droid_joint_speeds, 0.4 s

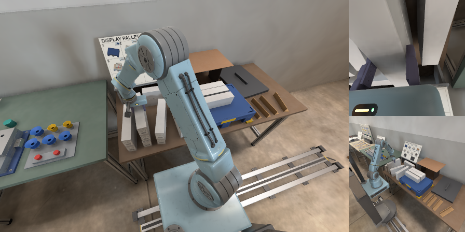R joints -21 36 10 102 -22 50 23, 515 241 205, 0 0 -100, 1 100 0, 49. Torso joints 532. Base. Camera 11 163 771, 57 -17 -80, -29 -96 0

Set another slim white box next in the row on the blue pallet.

[0.03, -0.18, -0.03, 0.04, 0.04, 0.16, 0.04, 0.44, 0.000, 0.000, 0.000, 0.000]
